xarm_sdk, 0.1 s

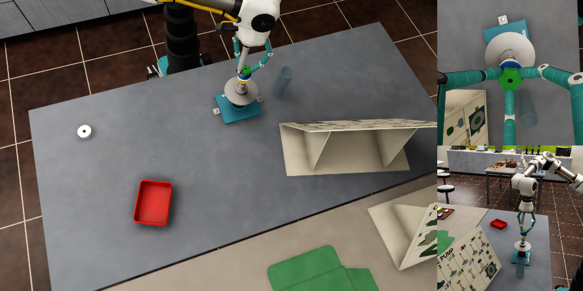R 489 22 1035, 0 0 -100, -64 77 0, 23, tips 0 -18 198, 15 9 198, -15 8 198. Base. Camera 935 -310 1791, -32 19 -93, 43 90 4
arm.set_servo_cartesian([488.8, 22.5, 1035.2, 179.8, 0.1, -140.3])
arm.set_gripper_position(111)
arm.move_thumb(0.0, -18.2, 198.1)
arm.move_index(15.1, 9.5, 198.0)
arm.move_middle(-15.3, 8.1, 198.4)
base.move(0.0, 0.0, 0.0)

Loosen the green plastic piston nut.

arm.set_servo_cartesian([488.4, 22.5, 1036.2, 180.2, 0.1, -106.8])
arm.set_gripper_position(38)
arm.move_thumb(0.0, -12.7, 196.4)
arm.move_index(8.3, 3.5, 196.1)
arm.move_middle(-6.7, 4.1, 195.7)
base.move(0.1, 0.2, 0.0)
